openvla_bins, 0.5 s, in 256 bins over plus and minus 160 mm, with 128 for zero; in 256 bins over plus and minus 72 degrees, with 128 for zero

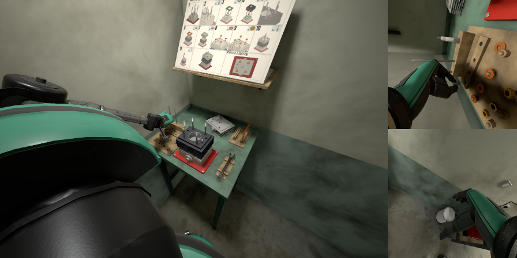R 567 192 -23, 4 75 66, 70 -49 51, 96, tips 15 -12 123, 21 106 124, 4 106 125, -13 107 122, -28 104 102. L -175 -24 798, -36 25 90, -74 51 -44, 0, tips 15 -36 124, 16 -55 126, 6 -44 67, -10 -40 59, -21 -40 53. Base. Head 45 39. Camera 554, -4 -75 -66

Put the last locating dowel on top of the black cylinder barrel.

128 128 128 128 128 128 255 128 128 128 128 128 128 128 128 128 128 128 128 128 128 128 128 125 123 128 128 128 0 128 128 128 128 128 128 128 128 128 127 126 126 128 128 128 128 128 128 128 128
